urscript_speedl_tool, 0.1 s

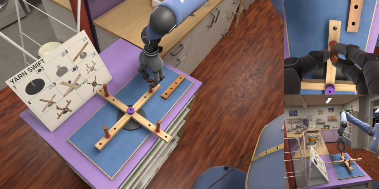R 40 762 631, 2 100 1, 79 -1 -61, 3, tips 0 -14 176, 15 14 178, -15 11 178. Camera 908, 0 81 59, 100 0 0

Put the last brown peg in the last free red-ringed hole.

speedl(in_tool([0.000, 0.000, 0.000, 0.00, 0.00, 0.00]), a=5)
rq_move(255)
set_thumb([0.000, 0.000, 0.000])
set_index([0.000, 0.000, 0.000])
set_middle([0.000, 0.000, 0.000])
